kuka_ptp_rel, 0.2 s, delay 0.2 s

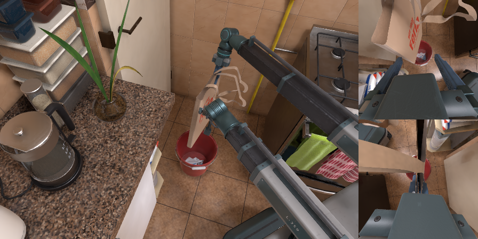R joints -5 232 223 21 -101 -114, 852 -12 813, -22 34 -92, 85 52 -1, 2. L joints 3 54 54 21 -63 -48, 669 125 833, 46 -30 -83, -63 -78 -7, 80. Torso joints 543. Camera 143 570 1717, 52 -28 -81, -46 -89 2

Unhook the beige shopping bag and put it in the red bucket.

R: GRIP(0.0)
L: PTP_REL {A1 0.45, A2 15.4, A3 15.5, A4 -2.53, A5 -4.31, A6 -3.47}
